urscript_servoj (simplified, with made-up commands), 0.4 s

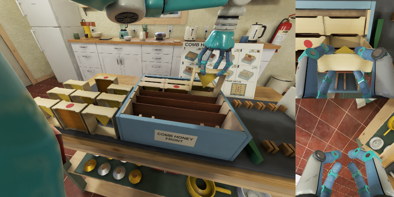R joints 53 100 -69 129 87 -68 21, 316 -424 213, 2 -2 -100, 92 38 1, 22, tips 0 -18 123, 18 0 123, 0 18 123, -18 0 123. L joints 71 30 -54 62 -111 95 29, 583 189 214, 3 2 -100, 98 -19 3, 55, tips 0 34 123, 34 0 123, 0 -34 123, -35 0 123. Torso joints 527. Base. Head 46 34. Camera 138 63 359, 58 59 -56, 72 -70 0
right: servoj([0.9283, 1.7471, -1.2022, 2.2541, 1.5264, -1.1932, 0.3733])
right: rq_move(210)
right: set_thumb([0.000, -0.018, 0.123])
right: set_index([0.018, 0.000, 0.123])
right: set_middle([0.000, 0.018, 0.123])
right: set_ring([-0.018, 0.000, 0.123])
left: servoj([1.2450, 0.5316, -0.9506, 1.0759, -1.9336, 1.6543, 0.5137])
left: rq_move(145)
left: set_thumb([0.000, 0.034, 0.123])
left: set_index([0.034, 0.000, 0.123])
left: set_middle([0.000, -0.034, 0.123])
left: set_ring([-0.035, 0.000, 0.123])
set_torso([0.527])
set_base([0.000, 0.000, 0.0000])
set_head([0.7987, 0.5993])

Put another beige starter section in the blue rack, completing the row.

right: set_index([0.019, 0.000, 0.123])
right: set_ring([-0.018, 0.000, 0.124])
left: servoj([1.2086, 0.4753, -0.9718, 0.9328, -1.9321, 1.5733, 0.4253])
left: rq_move(174)
left: set_thumb([0.000, 0.031, 0.124])
left: set_index([0.031, 0.000, 0.123])
left: set_middle([0.000, -0.031, 0.123])
left: set_ring([-0.031, 0.000, 0.123])
set_base([0.000, 0.000, 0.0002])
set_head([0.7973, 0.5993])
